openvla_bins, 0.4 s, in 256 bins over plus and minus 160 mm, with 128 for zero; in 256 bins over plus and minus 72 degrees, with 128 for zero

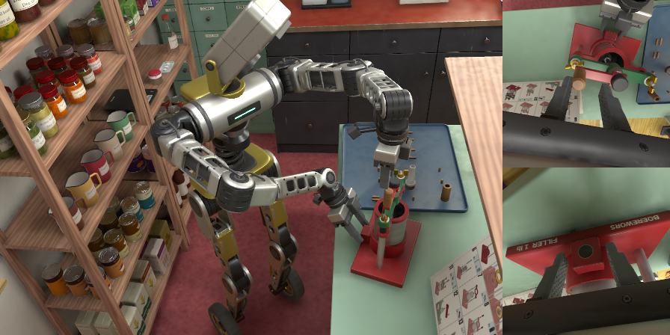R 324 185 1414, 60 73 31, 44 -63 64, 52. L 326 24 1160, 10 76 65, 43 -62 66, 36. Base. Camera 2031, -11 -75 -65

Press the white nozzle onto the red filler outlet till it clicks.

117 116 117 144 136 137 87 127 103 183 123 106 131 83 128 128 128
